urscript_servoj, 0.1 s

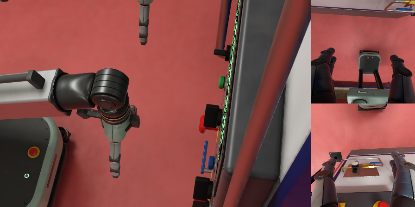R joints 0 113 269 0 -113 -90, 682 -170 86, 0 0 -100, 0 100 0, 126, tips 0 -75 146, 12 74 147, -12 74 147. L joints 0 114 274 0 -114 90, 683 170 98, 0 0 -100, 0 -100 0, 126, tips 0 75 145, 12 -74 147, -12 -74 147. Torso joints 543. Camera 867 -588 1153, -11 44 -89, 98 17 -3
servoj([0.0001, 1.9794, 0.269, -0.0004, -1.9794, -1.5707]) # right
rq_move(0) # right
set_thumb([0.000, -0.075, 0.146]) # right
set_index([0.012, 0.074, 0.147]) # right
set_middle([-0.012, 0.074, 0.147]) # right
servoj([-0.0002, 1.9957, 0.274, -0.0008, -1.9948, 1.5711]) # left
rq_move(0) # left
set_thumb([0.000, 0.075, 0.145]) # left
set_index([0.012, -0.074, 0.147]) # left
set_middle([-0.012, -0.074, 0.147]) # left
set_torso([0.543])

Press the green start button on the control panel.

servoj([-0.0028, 1.9830, 0.268, 0.0011, -1.9704, -1.5717]) # right
